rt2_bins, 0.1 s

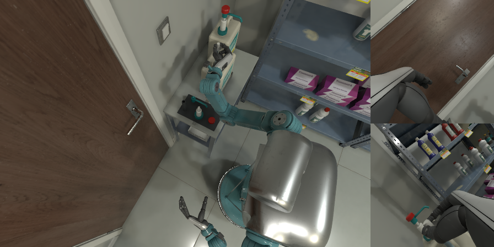R 486 -508 402, 57 -81 -8, -82 -58 -2, 2, tips 16 35 124, 17 60 125, 7 44 63. L 377 161 121, 36 -93 7, -92 -36 -12, 96, tips 15 12 123, 21 -106 124, 4 -106 125. Base. Camera 362 143 1131, 18 -31 -93, -94 -35 -6

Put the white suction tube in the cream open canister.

0 128 128 110 128 128 128 254 128 128 128 128 128 128 128 128 128 128 128 128 128 128 128 0 128 128 128 128 128 128 128 128 128 128 128 128
